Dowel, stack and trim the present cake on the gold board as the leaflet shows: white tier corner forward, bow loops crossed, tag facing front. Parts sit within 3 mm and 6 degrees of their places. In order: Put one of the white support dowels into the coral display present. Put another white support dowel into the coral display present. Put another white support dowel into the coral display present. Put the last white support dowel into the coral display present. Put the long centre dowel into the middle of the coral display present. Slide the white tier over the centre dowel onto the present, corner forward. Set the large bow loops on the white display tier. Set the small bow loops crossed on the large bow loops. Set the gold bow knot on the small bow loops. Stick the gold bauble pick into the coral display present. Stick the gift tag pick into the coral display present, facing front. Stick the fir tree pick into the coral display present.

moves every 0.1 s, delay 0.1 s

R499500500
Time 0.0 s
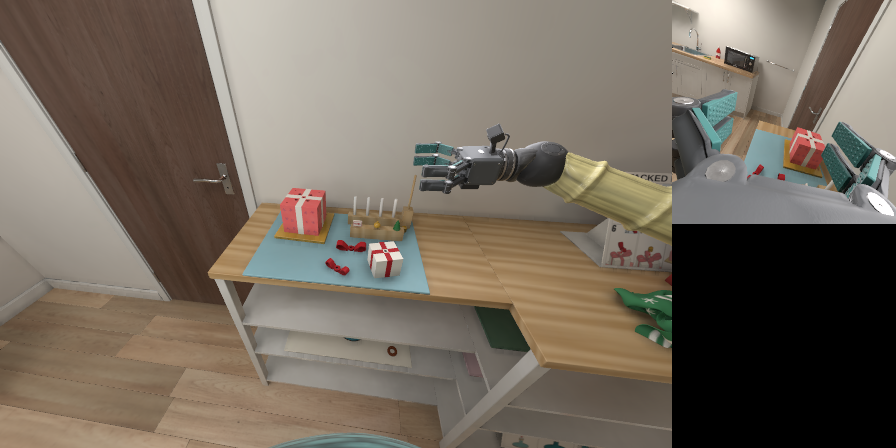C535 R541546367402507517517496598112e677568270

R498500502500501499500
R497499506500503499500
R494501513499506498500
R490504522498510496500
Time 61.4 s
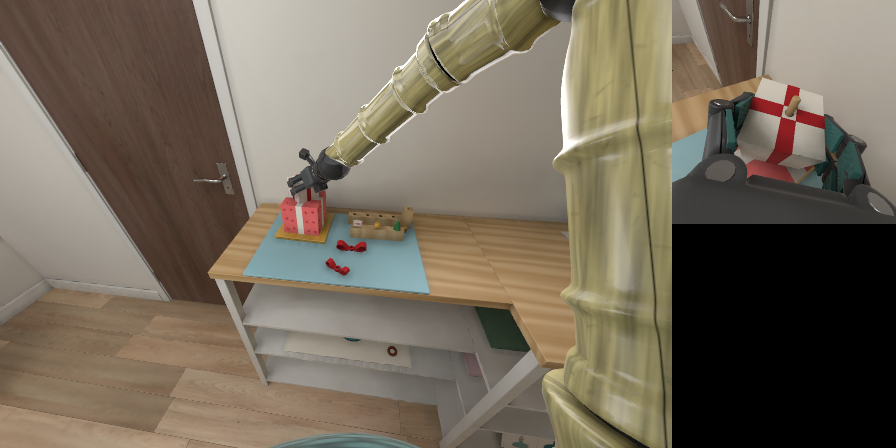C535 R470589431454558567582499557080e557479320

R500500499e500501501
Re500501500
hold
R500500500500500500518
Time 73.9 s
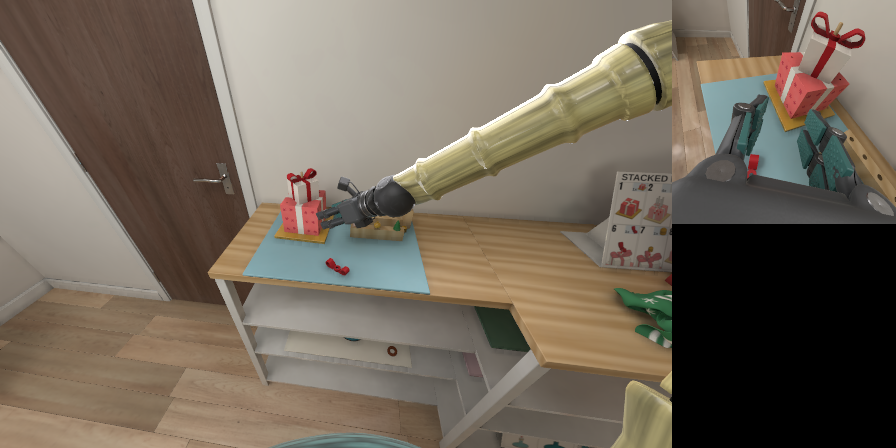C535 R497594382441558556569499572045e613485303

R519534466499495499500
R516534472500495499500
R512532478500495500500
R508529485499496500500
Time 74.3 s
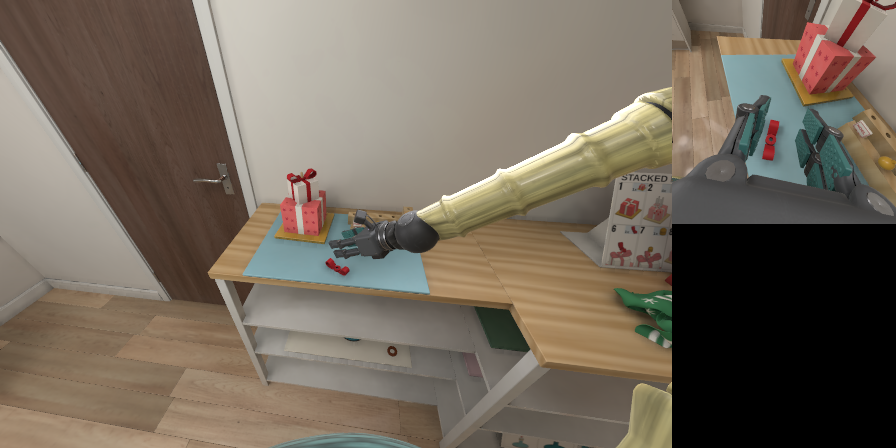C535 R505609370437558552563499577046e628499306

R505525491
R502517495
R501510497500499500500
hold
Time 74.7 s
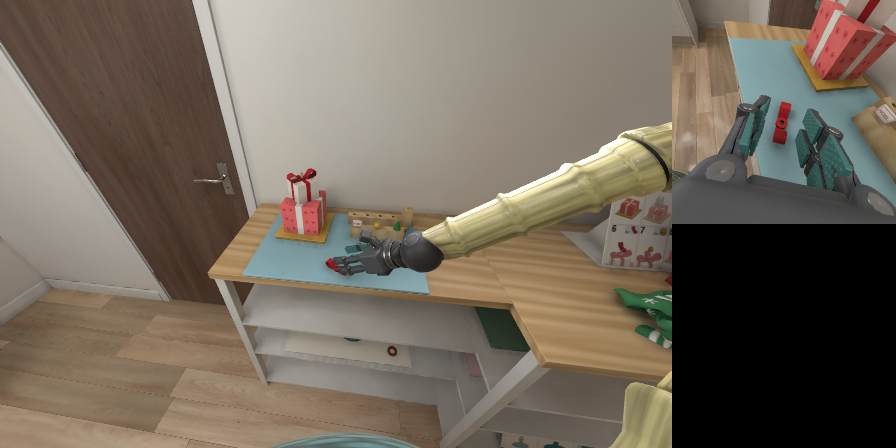C535 R506617367436558550562499579046e632507310

R500501500
hold
hold
hold
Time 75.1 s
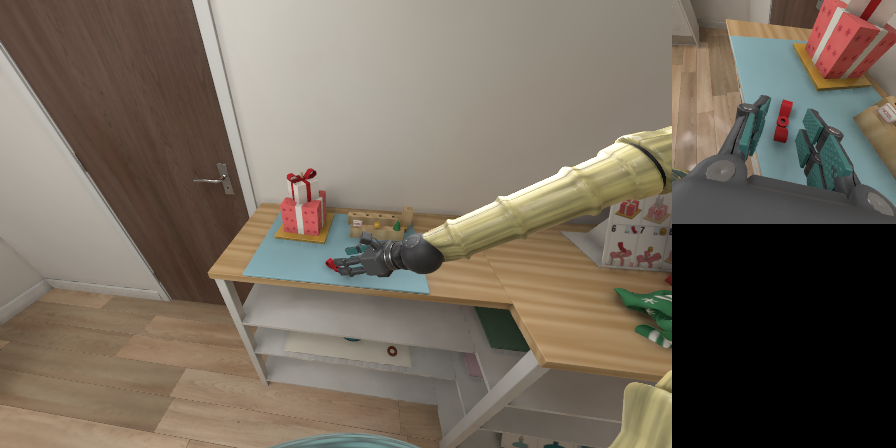C535 R506617367436559550561499579046e632507310

hold
hold
hold
hold
R499504503
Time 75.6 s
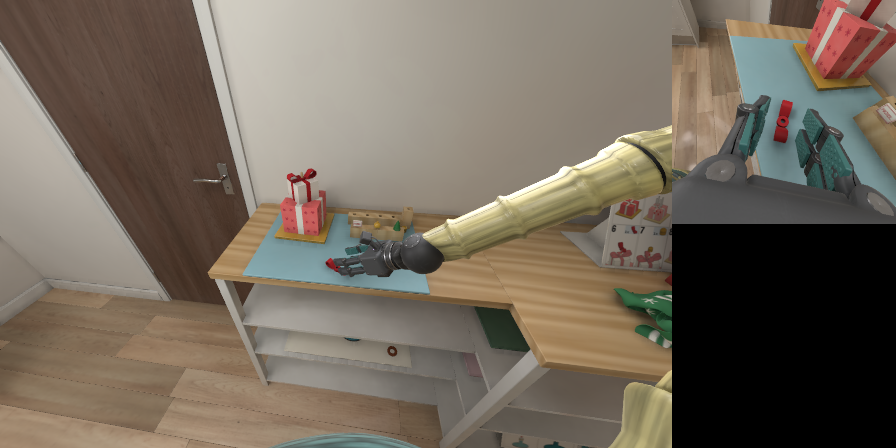C535 R506617367436559550561499579046e632507310

R498510505500499499500
R497516507
R496518506499499500500
R496515504
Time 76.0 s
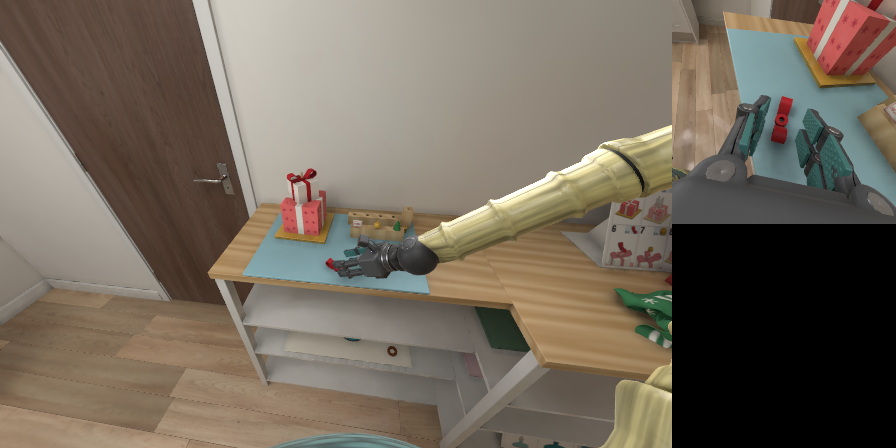C535 R505623370436559549560500580046e631512316

R497509502e496507509
R498504501
hold
R500500499
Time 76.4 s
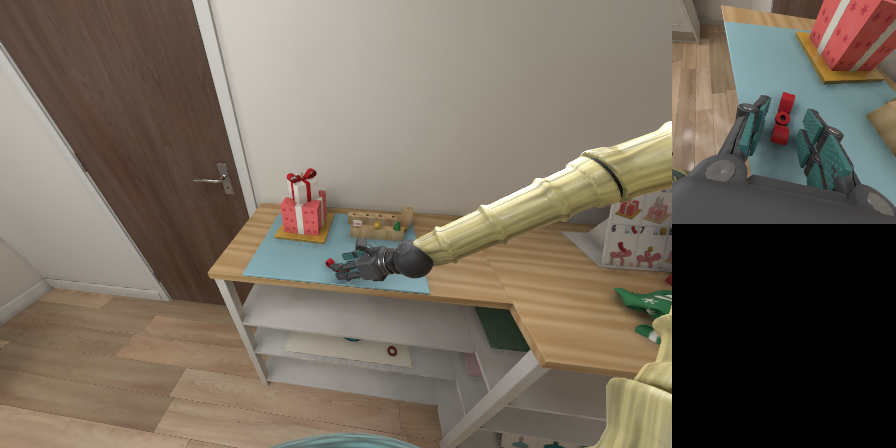C535 R504626370436559549560500580046e630514318

R501500499500500500469
hold
R499500500
hold
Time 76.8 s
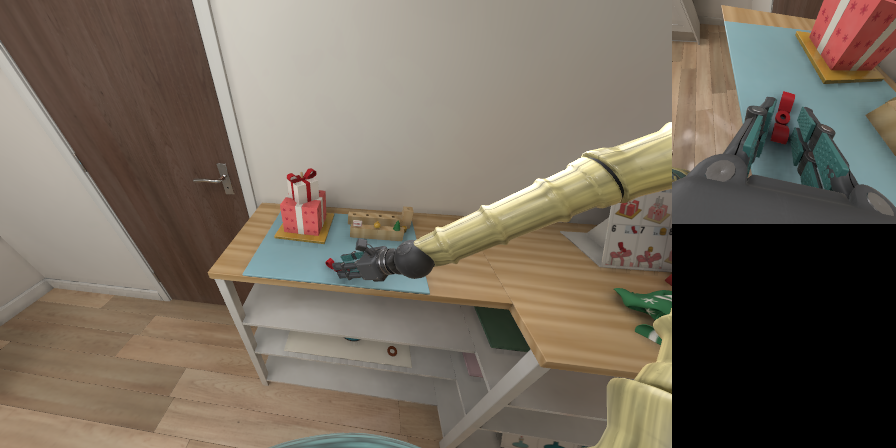C535 R504626370436559549560500580019e630514318

hold
hold
R500500500500500500495
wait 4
R499494500
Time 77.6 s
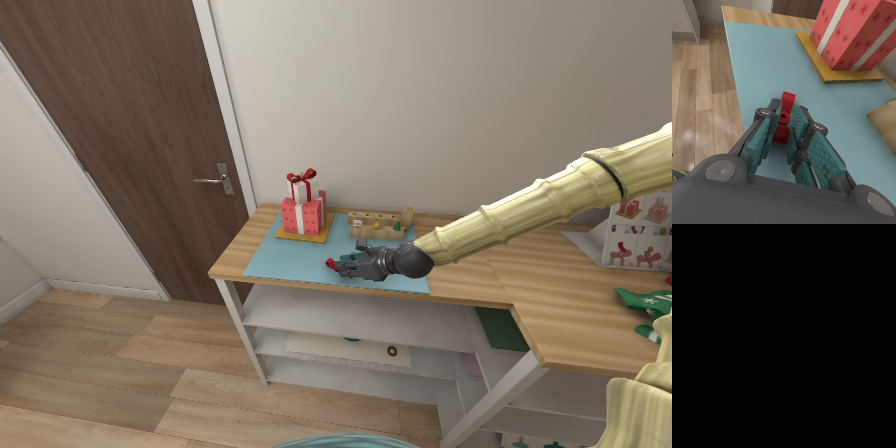C535 R504626370436559549560500580019e631514318

R499487500
R498476501500502500500
R497466503500503500500
R495456506500504499500
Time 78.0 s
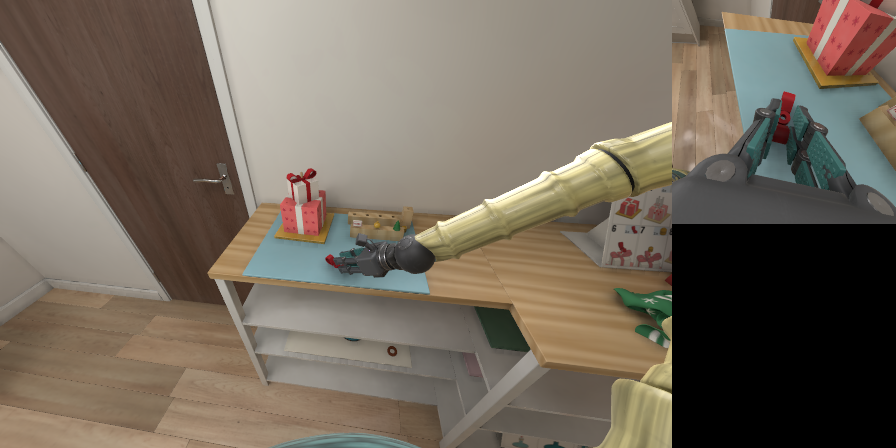C535 R504618371436559550562500579019e628505312

R492451511501505499500
R489450517501505500500
R487453522500505500500e465457476
R485456527500506500500e458459480
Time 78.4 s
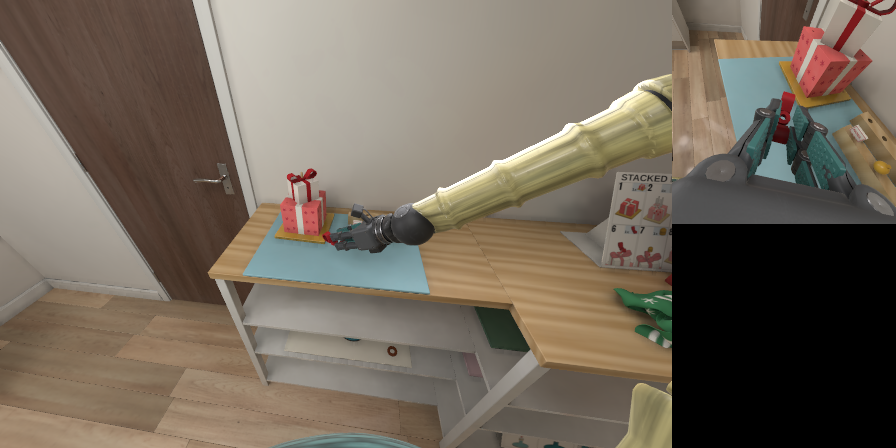C535 R501597377440559554567499574019e616485301

R482459530500506500500e457465485
R480463533501506500500e456472490
R479466537501505500500
R478471538501505500500
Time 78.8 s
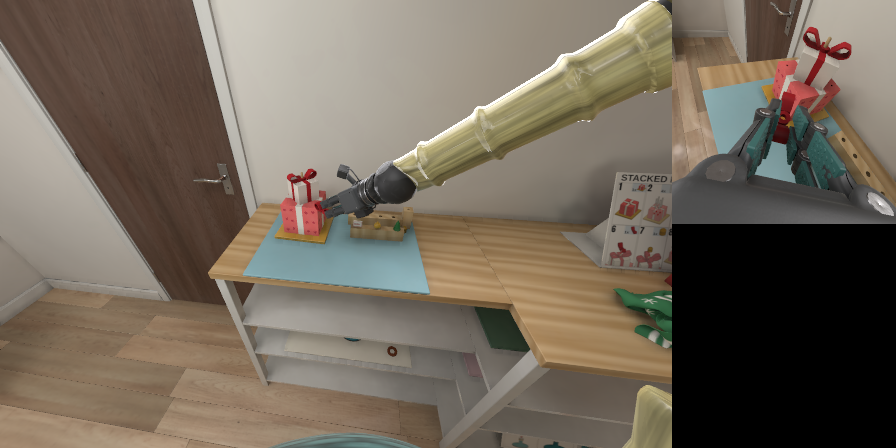C535 R493580391445559559573499568019e596472296

R477474540500506500500
R476477541501506500500
R475481542501505500500
R478486540501505500500
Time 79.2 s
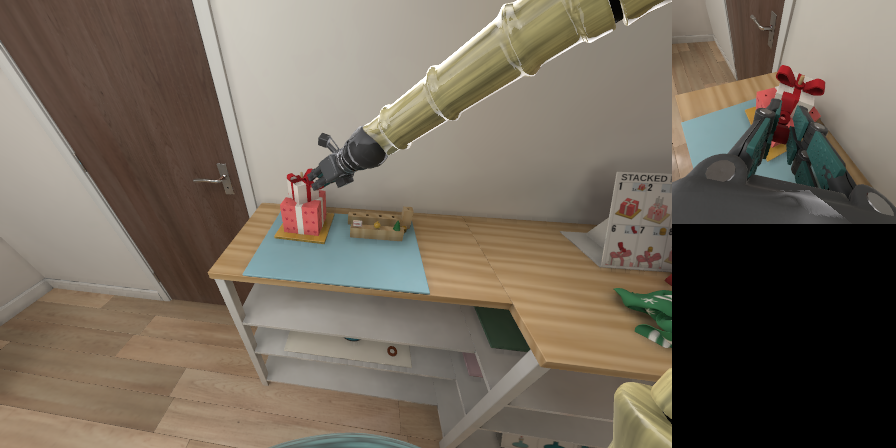C535 R483569409450559563578499562019e573466298

R480491536501504500500
R483496529501504500500
R487500523
R493503515500502500500
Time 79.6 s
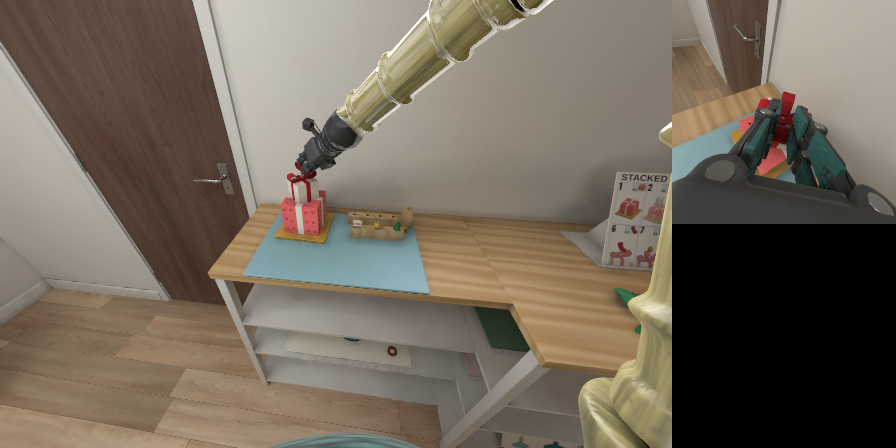C535 R474566423454559566582499558019e557466302

R498505508
R499504502
hold
hold
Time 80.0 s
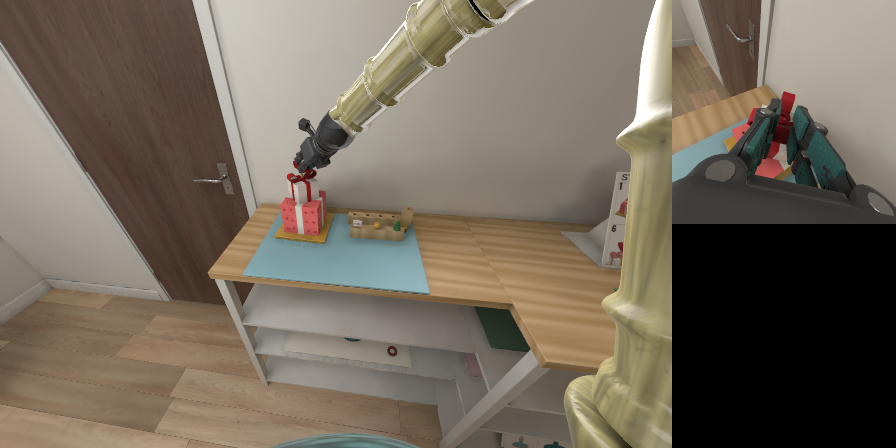C535 R473567427455559567583499556019e555467304

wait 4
R500501500
R500503500
R500505500
R500506500
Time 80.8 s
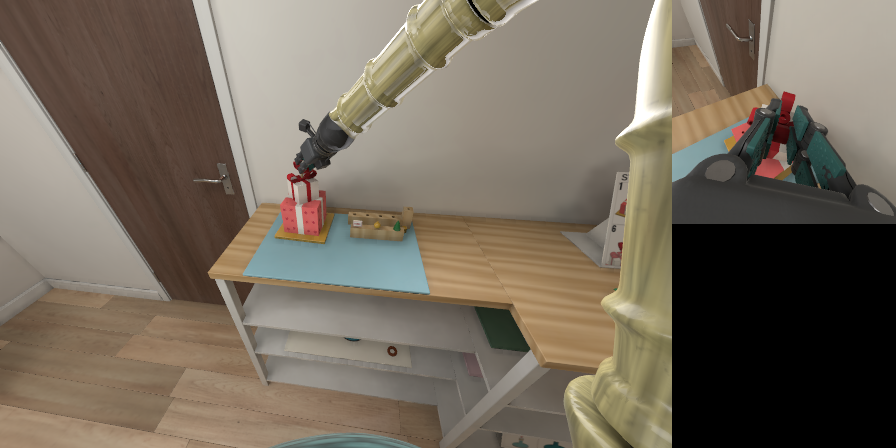C535 R473568427455559567583499556019e556468305

R500507499
R500507499
R500507500
R500507500
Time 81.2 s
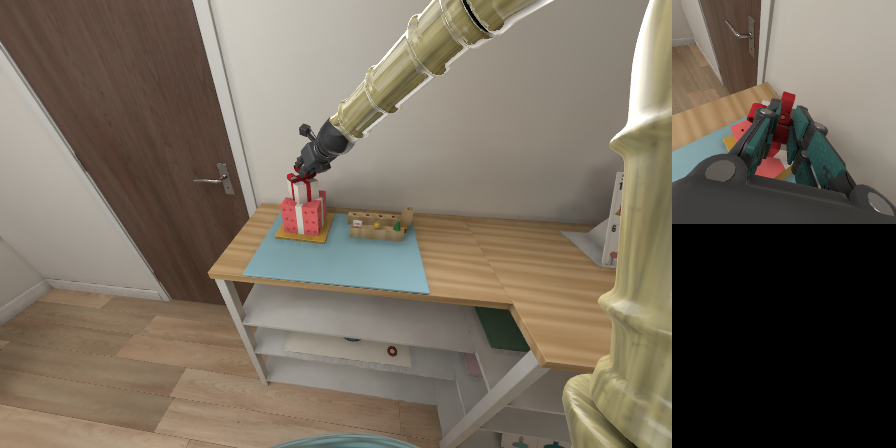C535 R473571427455559567583499556019e558470308

R500506500
R500504500
R499502499
R499501499
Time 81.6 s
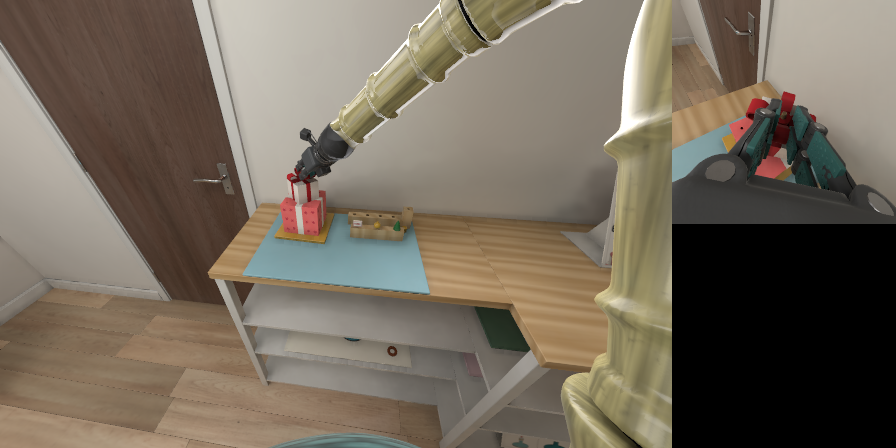C535 R473574427455559567583499556019e559471309

hold
hold
R500500500500500500518
hold
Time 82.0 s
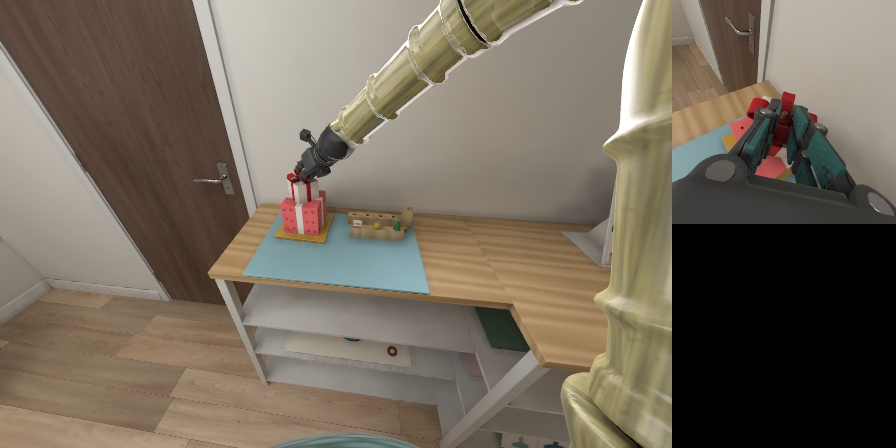C535 R473574426455559567583499556020e559471309

hold
hold
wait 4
R500494500
R500487500
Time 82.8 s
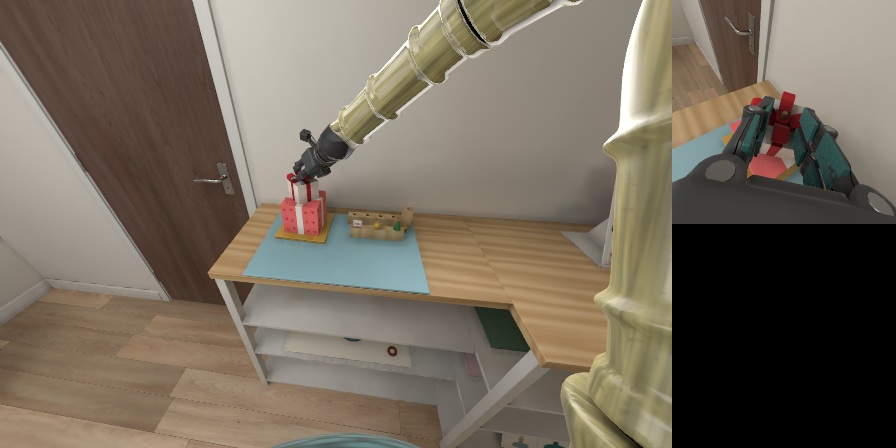C535 R473574426455559567583499556037e558470308

R503478499499501499500
R508472498497502498500
R520476496494502496500
R533485495493503495500e475485469
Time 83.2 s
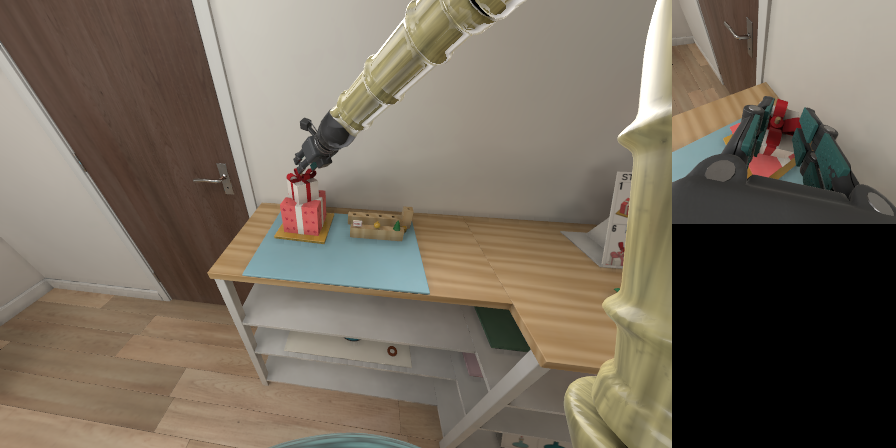C535 R476564426457562566583499555037e548463297

R545497496492504495500e484490477
R553507496490504494500e485494484
R553513494489504494500
R552516493489504493497
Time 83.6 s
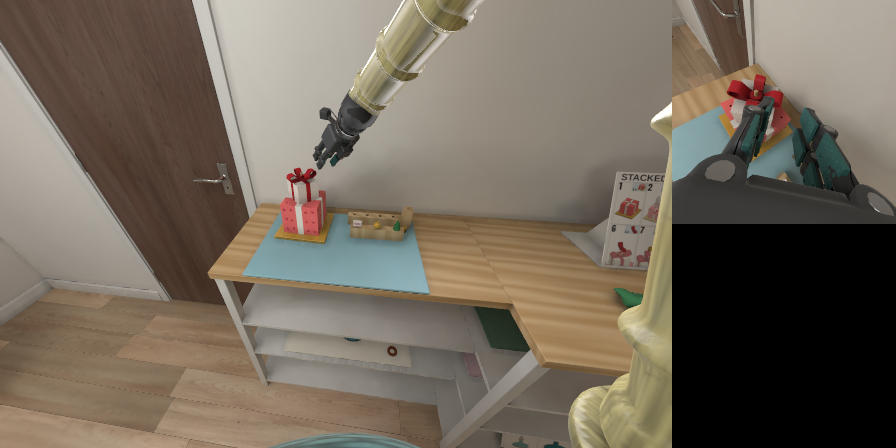C535 R496563424466573559586500551037e543460289

R552520494489504493500
R552523495489504494497
R551526495489504494500
R550528495489504494497
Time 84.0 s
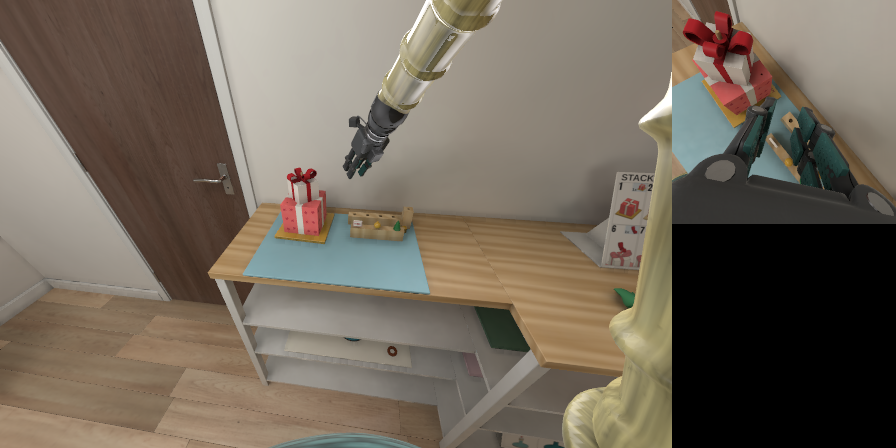C535 R519572421475584548589500546031e540461291

R548529494489504494500e496509517
R548530494489504494500e497510520
R547532494489504494500e497512524
R545535495488504494497e497514527
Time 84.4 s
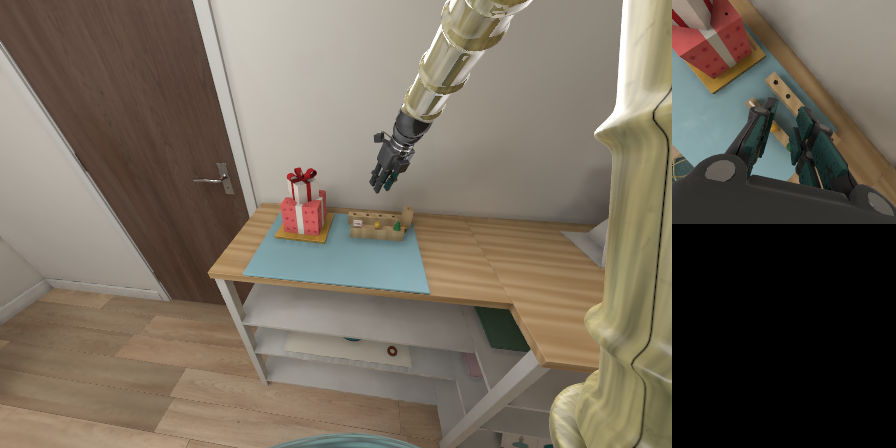C535 R540584418484593534591500541028e540465300

R543537495488504495500e498517529
R541538495489504495500e498520531
R534538495490504495500e497520530
R527537496491504496500
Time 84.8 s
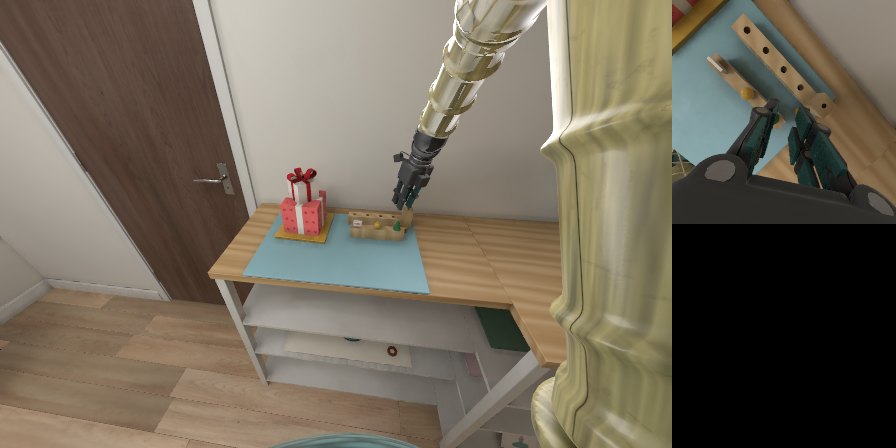C535 R558600416492598519594500535025e540473312

R519532497492503497500
R512526498494502497500
R506518498496501498500
R501510499498501499500
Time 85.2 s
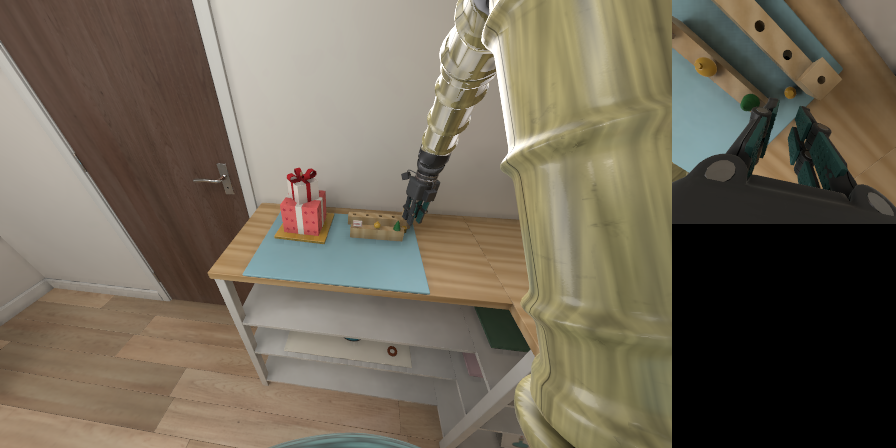C535 R566613415497600508595500531025e539480321

R500505500
R500501500500500499500
hold
hold
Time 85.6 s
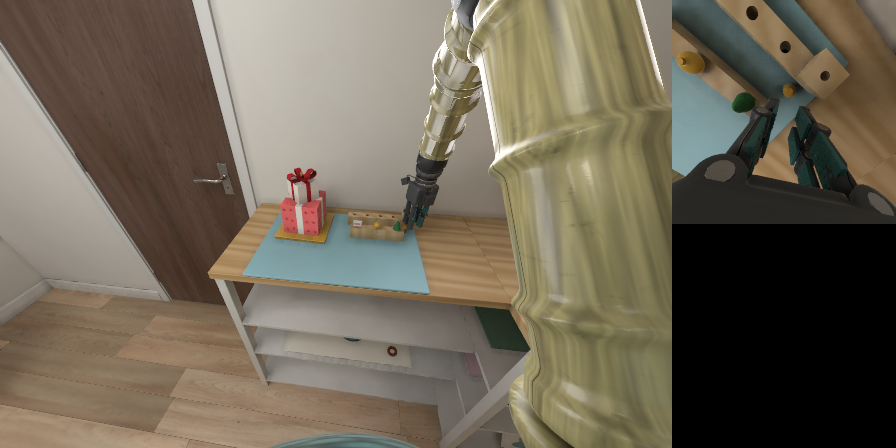C535 R566615415498600507595500531025e538481322

hold
hold
R500500500
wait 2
R499503501500499500500
R499508502500498500500
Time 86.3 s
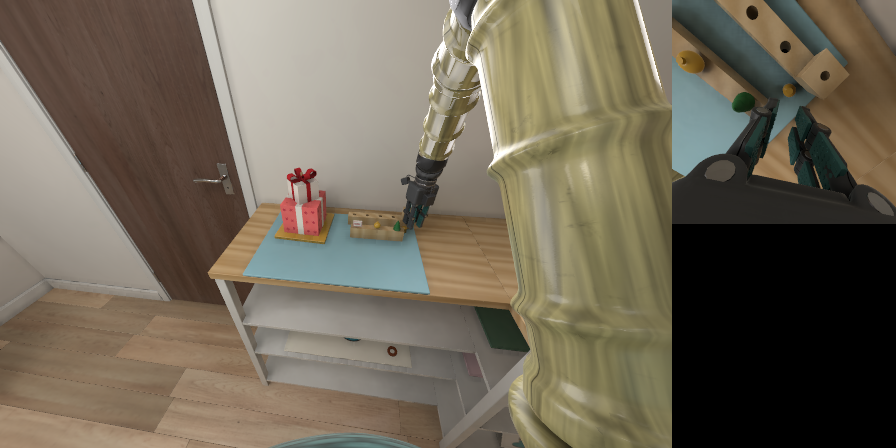C535 R566615415498600507595500531025e538482323

R499515504500498500500
R498520506500497500500
R497520506
R498517504
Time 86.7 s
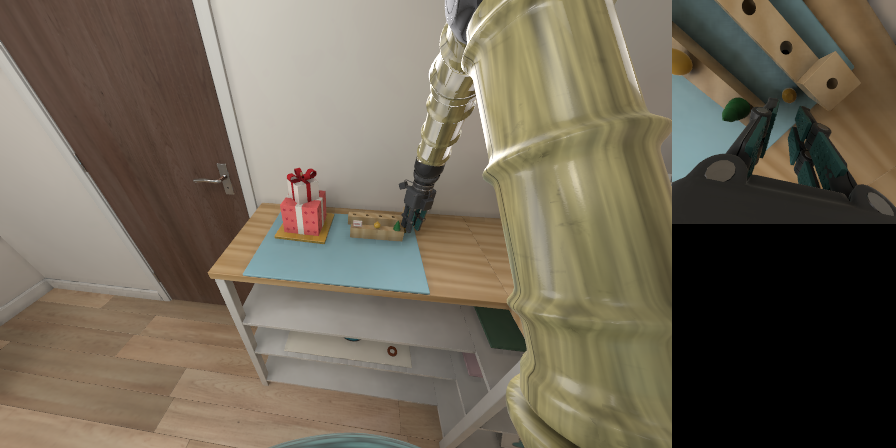C535 R565622417498600507594500535025e540486328

R499512502
R499507501
hold
hold
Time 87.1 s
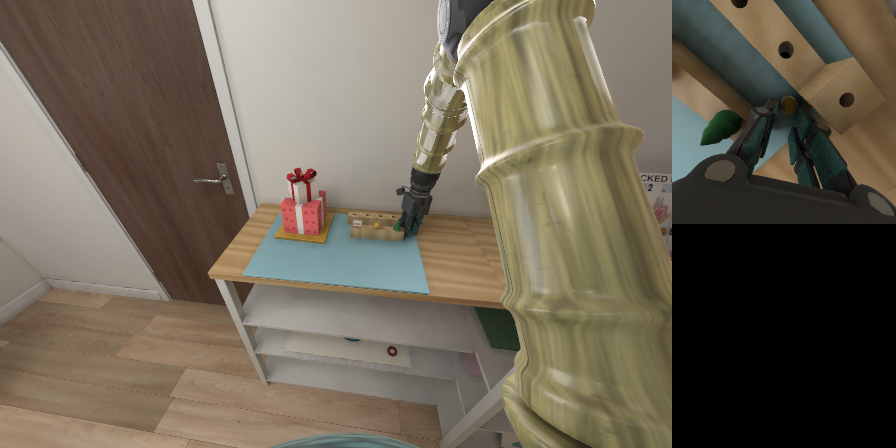C535 R565627418498600507594500535025e540488330

R500499500500500500493
hold
R500500500
hold
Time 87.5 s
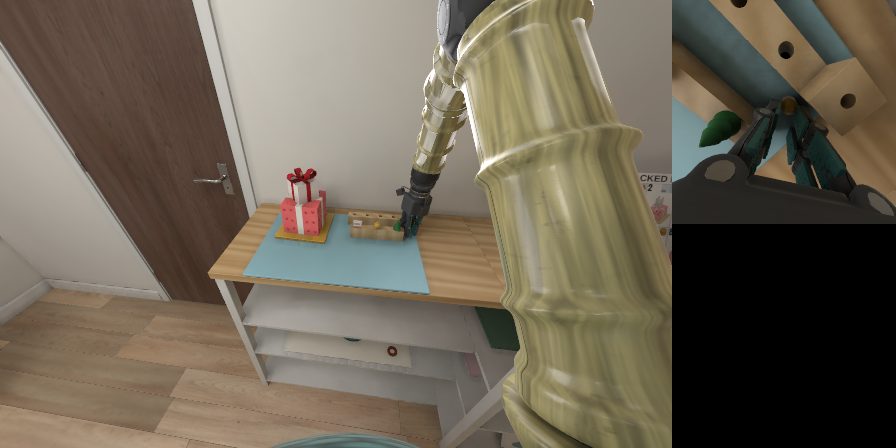C535 R565627418498600507594500535019e540488330

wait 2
R500494500
R500487500
R499475499
R498463499e497485483
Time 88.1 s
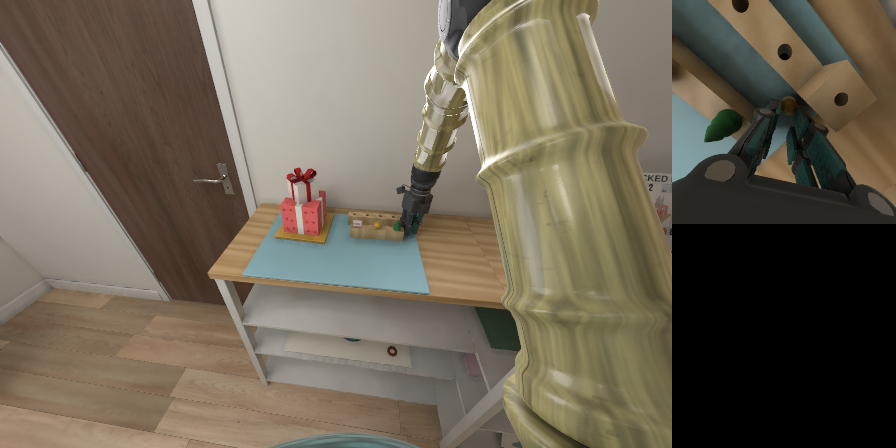C535 R565623418498600507594500535019e539485327

R492454501500498500500e494482478
R484451502500497500500e489483477
R474453502499497500500e483485478
R466458503499497500500e480488481
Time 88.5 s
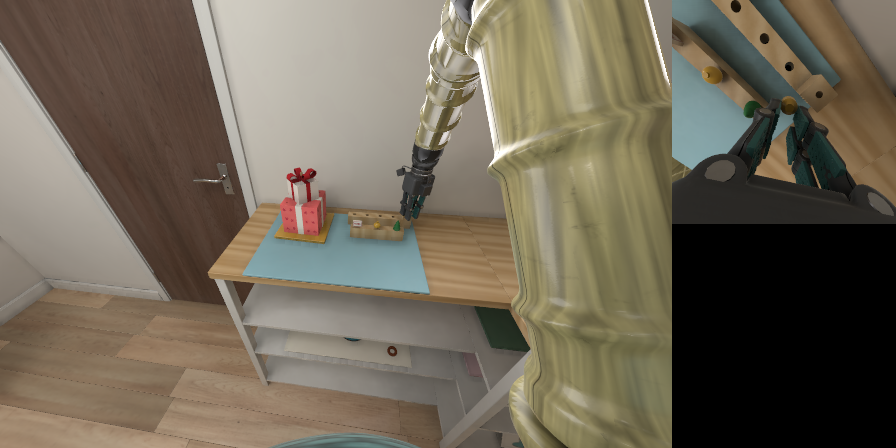C535 R560603419497600507593500537019e534478317

R460462504500497500500e478491483
R457467504500497500500
R454469504500496500500
R453472504500496500500
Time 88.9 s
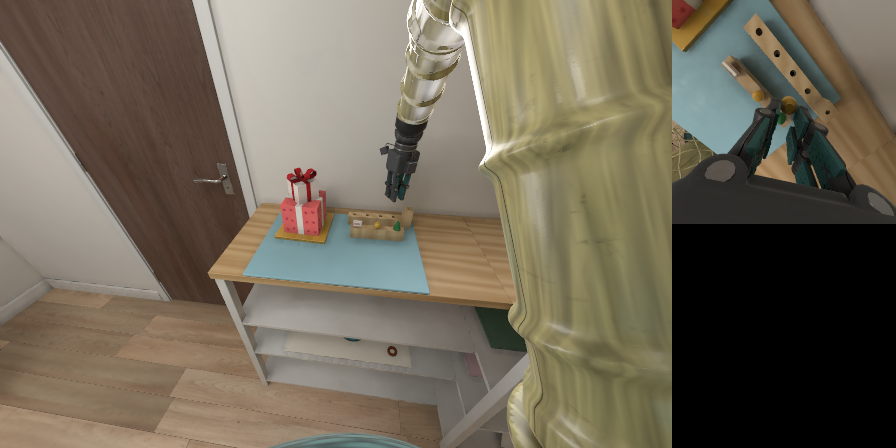C535 R542587420498600507591499542019e523475310

R452474505500497500500
R451476505499497501500
R451478505499496501500e485502494
R450480505500496500500e496499496
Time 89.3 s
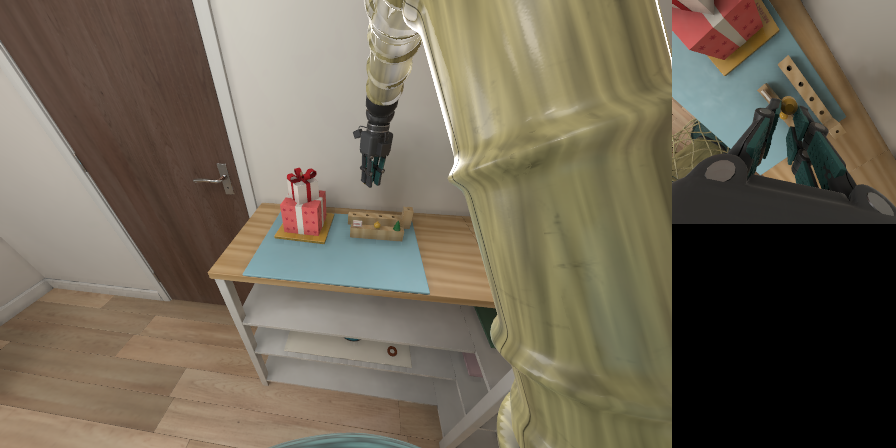C535 R521576423497600506589500546019e514476307

R449481505500497500500e498500498
R449483505500497501500e501501502
R447486505500496501500e498503504
R448488505500496501500e499505507
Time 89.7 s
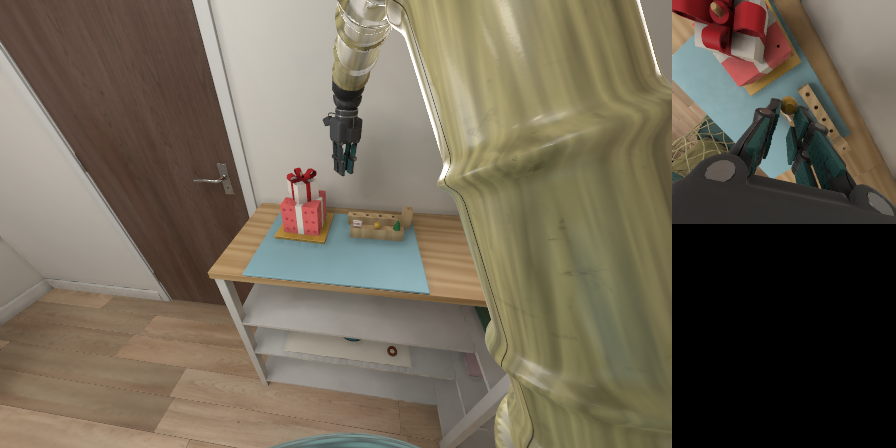C535 R498568425497600506586499551019e513476307

R451492504500497500500e498507509
R456495505500498500500e502508512
R465502504500498501500e500508511
R474507503500498501500e495508507
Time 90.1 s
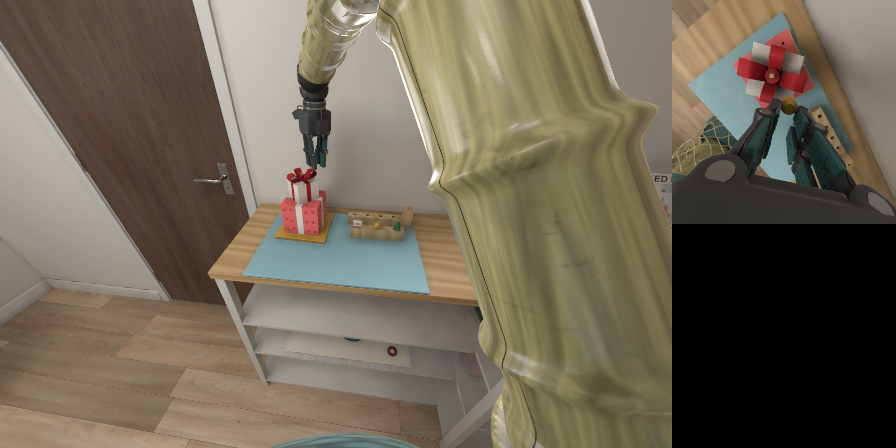C535 R478565427497600506584499555019e512480312

R484509501
R493508500
R498504500501499501500
hold
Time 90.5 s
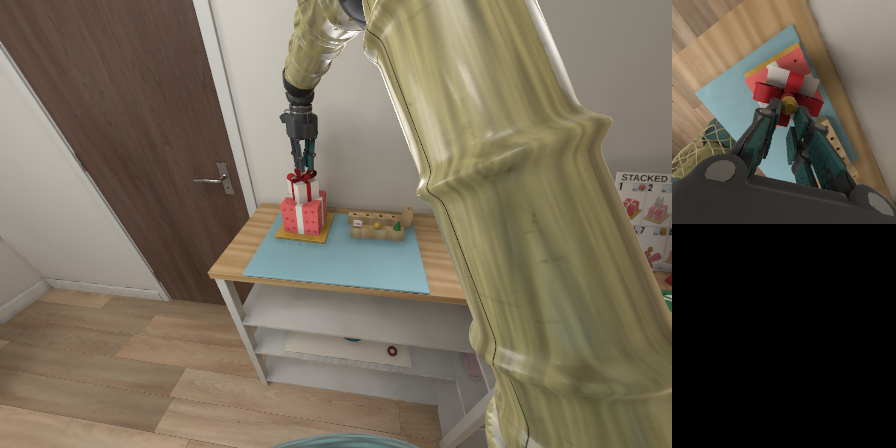C535 R472569428497600506583499556019e510482313

hold
hold
hold
hold
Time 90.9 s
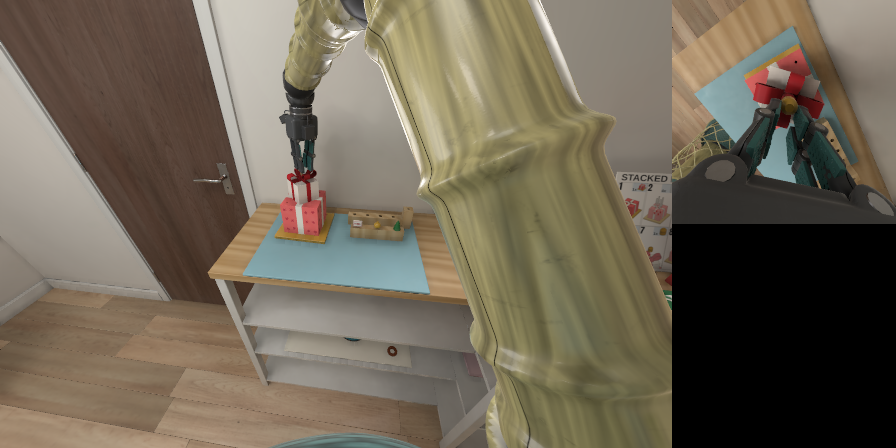C535 R472569428496600506582500557019e510481313

hold
R500501501
R500503501
R500505501
R500506500
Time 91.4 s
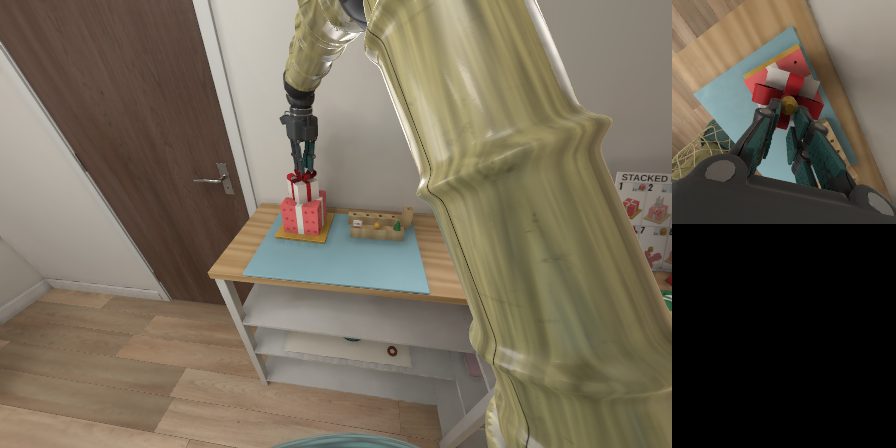C535 R472570428496600506582500557019e510482314

R500505500
R500503500
R500502500
hold
